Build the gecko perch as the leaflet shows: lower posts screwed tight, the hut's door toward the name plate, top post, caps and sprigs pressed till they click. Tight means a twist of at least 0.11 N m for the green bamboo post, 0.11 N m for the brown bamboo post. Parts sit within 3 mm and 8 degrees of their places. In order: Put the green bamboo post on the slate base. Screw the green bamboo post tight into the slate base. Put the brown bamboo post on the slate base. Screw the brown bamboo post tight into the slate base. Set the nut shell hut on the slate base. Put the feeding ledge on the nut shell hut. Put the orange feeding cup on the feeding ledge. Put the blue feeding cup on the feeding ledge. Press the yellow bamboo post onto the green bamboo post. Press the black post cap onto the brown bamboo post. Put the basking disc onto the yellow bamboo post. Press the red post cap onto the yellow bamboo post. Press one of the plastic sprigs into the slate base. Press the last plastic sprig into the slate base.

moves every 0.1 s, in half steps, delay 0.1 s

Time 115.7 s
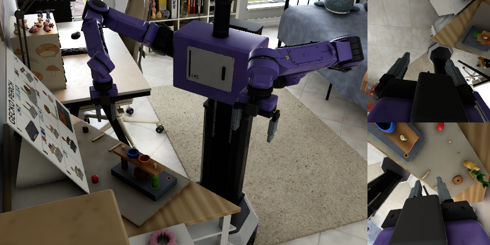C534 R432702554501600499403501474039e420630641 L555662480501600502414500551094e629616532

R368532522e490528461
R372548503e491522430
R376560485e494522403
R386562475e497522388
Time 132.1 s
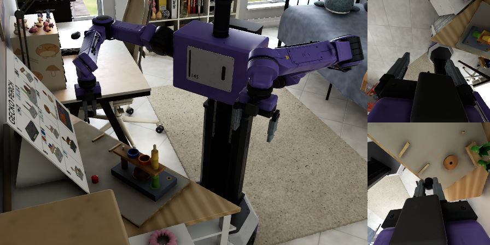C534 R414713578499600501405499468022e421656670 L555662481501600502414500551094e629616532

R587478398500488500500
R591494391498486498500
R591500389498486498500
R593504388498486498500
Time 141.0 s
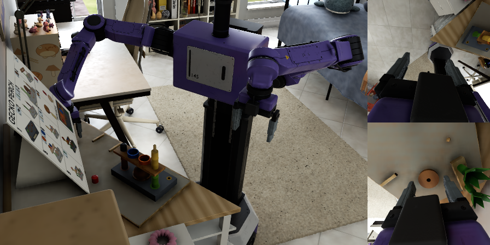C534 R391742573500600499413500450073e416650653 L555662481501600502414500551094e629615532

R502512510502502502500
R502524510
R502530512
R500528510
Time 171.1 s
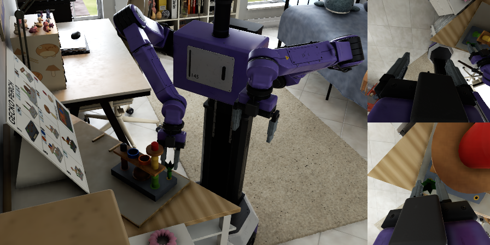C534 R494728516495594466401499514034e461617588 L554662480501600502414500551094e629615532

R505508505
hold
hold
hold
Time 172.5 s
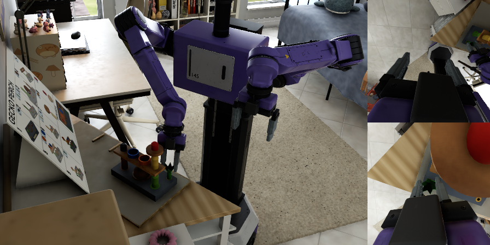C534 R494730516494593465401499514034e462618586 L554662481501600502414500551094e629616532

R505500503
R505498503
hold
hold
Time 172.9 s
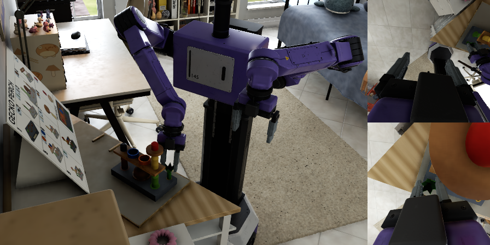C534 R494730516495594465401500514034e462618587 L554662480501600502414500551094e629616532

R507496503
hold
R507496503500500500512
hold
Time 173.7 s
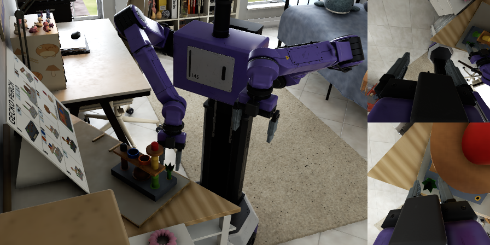C534 R494727516495594465401500514046e462617587 L554662480501600502414500551094e629616532

R440436562e415494561
R416436575504500499500e402496580
R405438582504500499508e399502591
R397442583504500501500e400514599
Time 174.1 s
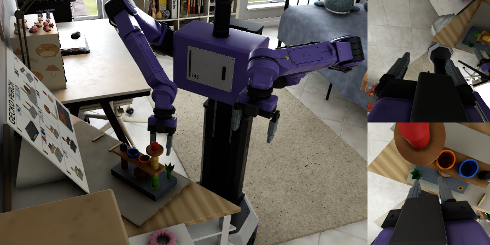C534 R484717526495594467401500513048e452610599 L555662480501600502414500551094e629616532

R392446580506500501500e405524602
R388458577506500501500e411538601
R380470570506500501500e418550595
R371486566506500501500e426562585
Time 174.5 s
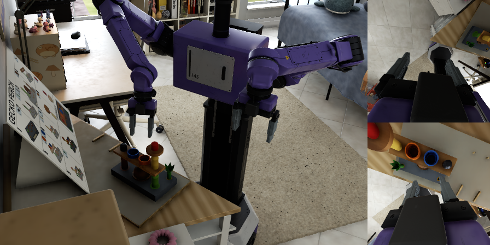C534 R466708539496595469401500513054e437609621 L554662480501600502414500551094e629615532

R364496564506502501500e438568574
R362502562508502500500e448568564
R360502564508502500500e459566556
R358502565508502500500e467564548
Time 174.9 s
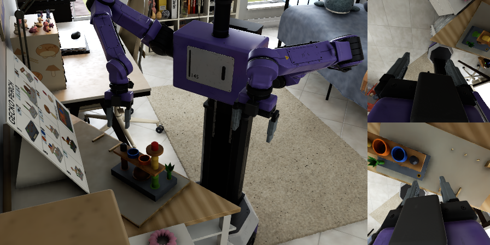C534 R444706548497596472401500513054e426619642 L554662481501600502414500551094e629616532

R357502569508502500500e474562540
R358502571508502500500e481554527
R358502571508502500500e484544514
R357508567509502502500e488528492
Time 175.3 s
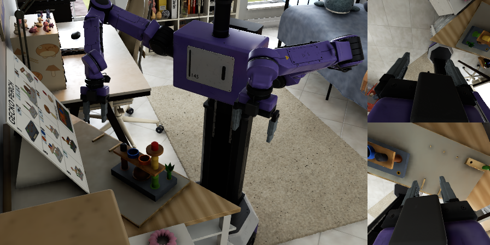C534 R421706557498597475401501512054e421633658 L554662481501600502414500551094e629616532

R358516565509502502500e489516476
R361530556e488498453
R361540548506502501500e485484430
R363550539506502501500e484468407
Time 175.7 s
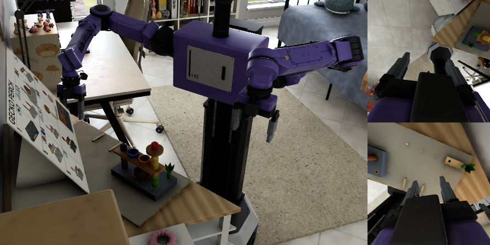C534 R398710564498598478401501512054e420643664 L554662481501600502414500551094e629616532

R366554533506502501500e483468389
R377552528e481478379
R391546525505502503500e482490377
R413538523505502503500e485500382
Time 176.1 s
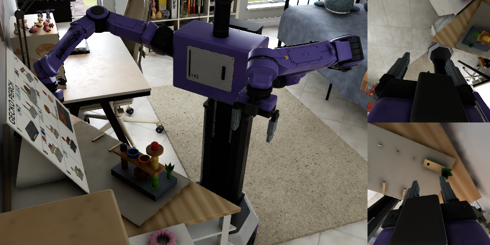C534 R376719567499598481401502512054e418642658 L554662480501600502414500551094e629615532

R435528520
R461516517
hold
hold
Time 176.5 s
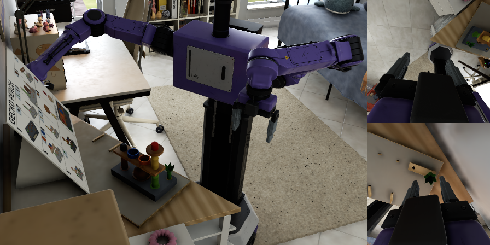C534 R365724568499598482401501512054e417643649 L554662480501600502414500551094e629615532

hold
hold
hold
hold
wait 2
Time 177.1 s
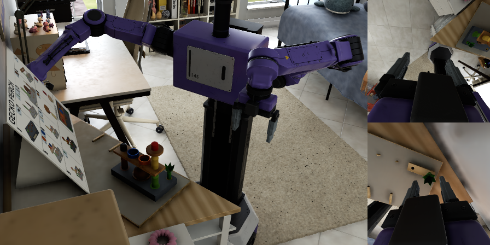C534 R364724568498598482401501513054e417643649 L554662480501600502414500551094e629615532

hold
R501512512
R498530509502502502500
R499542506
R499538506
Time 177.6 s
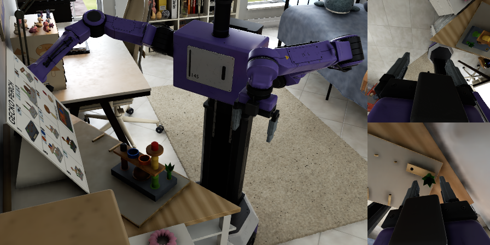C534 R364728568498598482401501513054e416643648 L554662481501600502414500551094e629615532

R502522510
R502508512
hold
hold
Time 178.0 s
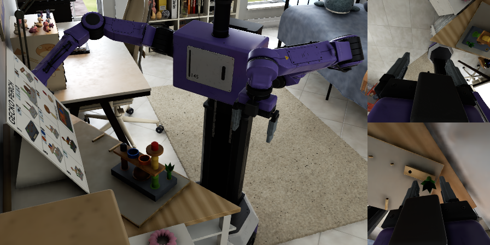C534 R364732567498598483401500513054e416644645 L554662480501600502414500551094e629615532

hold
R501494514502500502477
hold
hold
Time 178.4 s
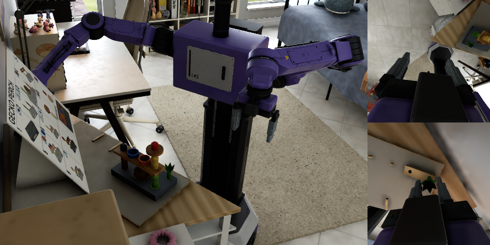C534 R364732567498598483401500513034e416645645 L554662480501600502414500551094e629615532

hold
R503484514
R503462514
R521448512502502502497
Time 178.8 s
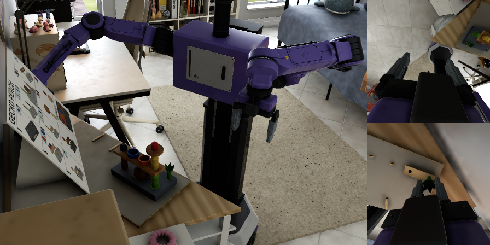C534 R364731567498598483401500512032e416644645 L554662481501600502414500551094e629615532

R551448510502502502496
R588462508502502502509
R612478509e505480493
R617488510
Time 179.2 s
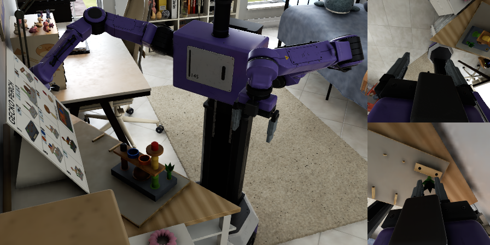C534 R373724566497598483401500513030e417641650 L554662480501600502414500551094e629615532

R582494511502502500500
R542498514
hold
R501498516
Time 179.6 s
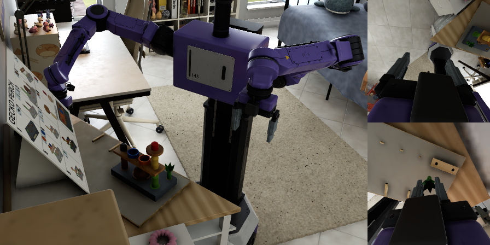C534 R386723565497598483401499513031e418641656 L554662481501600502414500551094e629615532

hold
hold
R526480509 L507500505
R555464499
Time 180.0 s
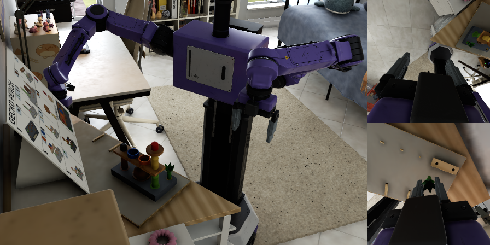C534 R386724565498599483401500513031e418641656 L554662480501600502414500551094e629615532

R589458487
R612466480e504450434
R626480477
R633492474
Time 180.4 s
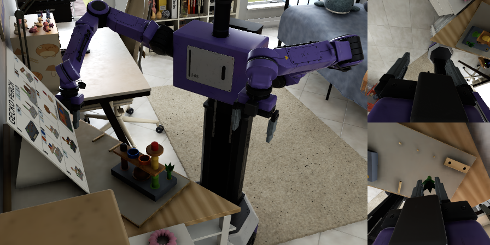C534 R401718561497598483401499513031e419636656 L554662481501600502414500551094e629615532

R633498470
R636502467500502500500e516446382
R636502465e521454377
R638502465e524460374
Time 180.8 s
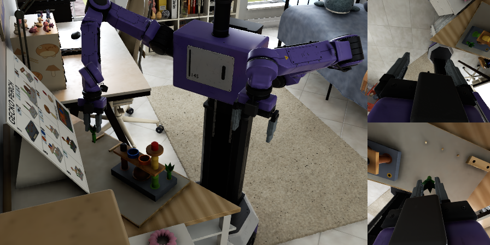C534 R424717554497599483401499514031e422627647 L554662480501600502414500551094e629615532

R638502465e531464369 L507500505
R636504465
R624510468
R606516471
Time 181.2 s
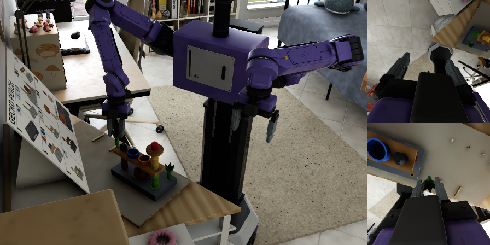C534 R446718548496599484401499514031e427618632 L554662481501600502414500551094e629615532

R581524479e524512401
R554528486498498498500
R529522494
hold
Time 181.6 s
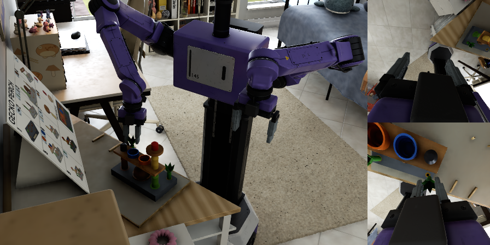C534 R459722544497599483401499514032e434614619 L554662480501600502414500551094e629615532

hold
hold
R502500502498500500497
hold
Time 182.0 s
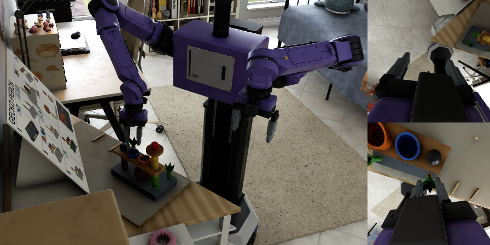C534 R460722544498598483401500513033e434615618 L554662481501600502414500551094e629615532

R503500503500500500506
hold
R503500503
hold
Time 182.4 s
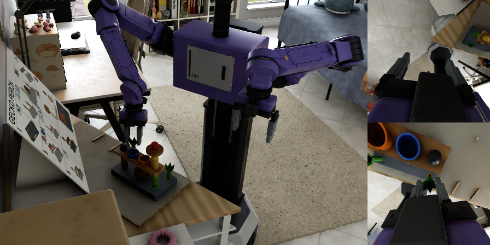C534 R460722544498598483401500513034e434615618 L554662481501600502414500551094e629615532

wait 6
R501510504
R498520502
R498530502
R500530502
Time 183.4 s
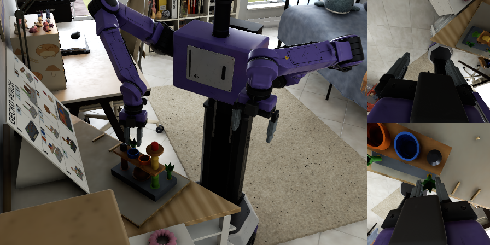C534 R459724543498599483401500513034e434615617 L554662481501600502414500551094e629615532

R503530503
R503528503
R503522505
hold
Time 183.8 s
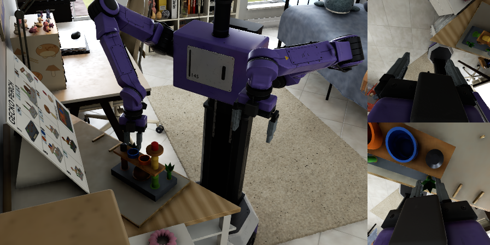C534 R459729543498599483401500513034e434616614 L554662481501600502414500551094e629615532

hold
R501504504
hold
R501504504500500502490
R503510503
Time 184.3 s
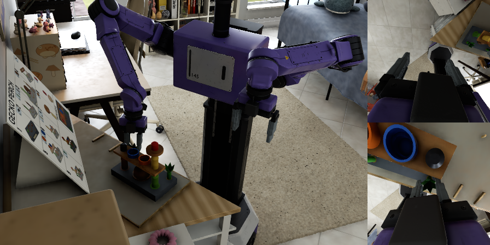C534 R459729543498598483401500513034e434617613 L554662481501600502414500551094e629615532

R503516503
R502520502
R500524502
R500526502e487546468
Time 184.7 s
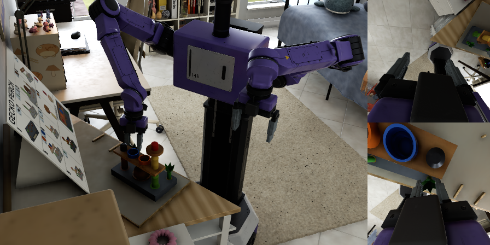C534 R460730543497598482401500513034e435617613 L554662481501600502414500551094e629615532

R500528502502500500500e487546468
hold
hold
hold
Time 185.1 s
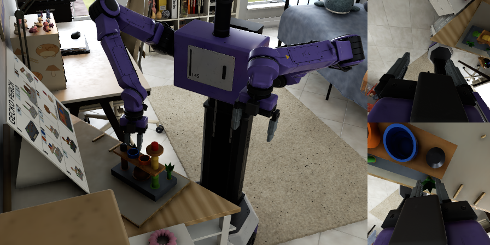C534 R460730543497598482401500513034e434617613 L555662481501600502414500551094e629615532

R501514504
R501502504
R501498504
hold
hold
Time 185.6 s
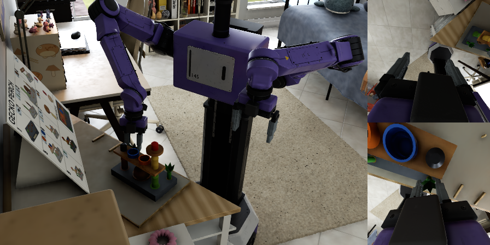C534 R459730543498598482401500514034e434617613 L554663480501600502414500551094e629616532

hold
hold
R501498504502500502512
hold
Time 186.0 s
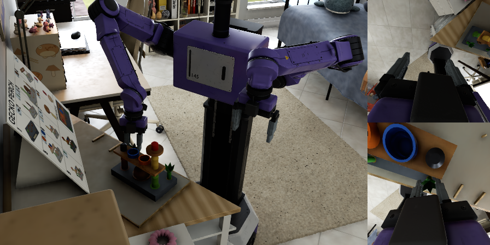C534 R459730543498598483401500514034e434617613 L554662481501600502414500551094e629615532

hold
R503502503500500500500
R503498503
R502480508
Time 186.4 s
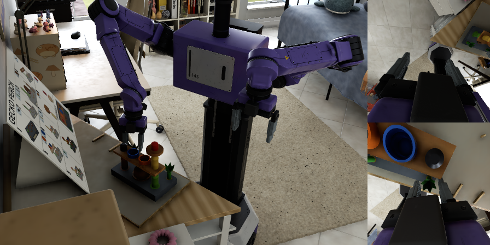C534 R459729543498599483401500514046e434617613 L554662481501600502414500551094e629615532

R497456515
R478432533506500501500e476508540
R455418550510500500500
R435414567516500499500
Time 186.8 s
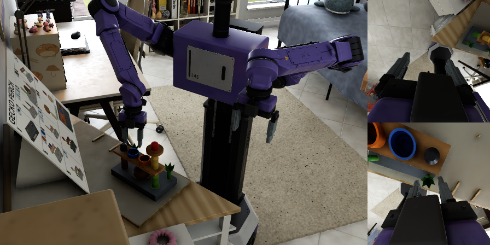C534 R458723545498599484401500514046e434615619 L554663480501600502414500551094e629615532

R424416575518500498540
R426422573518502498540e481514557
R434432565518502500533e488512537
R448446554515502501500
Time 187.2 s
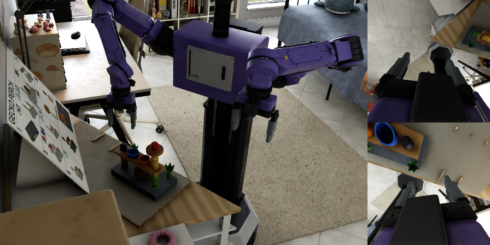C534 R447709556499600492401500513086e429615638 L554662481501600502414500551094e629615532

R462458541513500501500
R475476528
R487488517
hold
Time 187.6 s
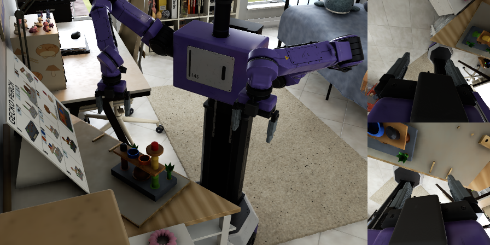C534 R440701562499600499401500513093e428616647 L554662481501600502414500551094e629615532

hold
hold
hold
hold
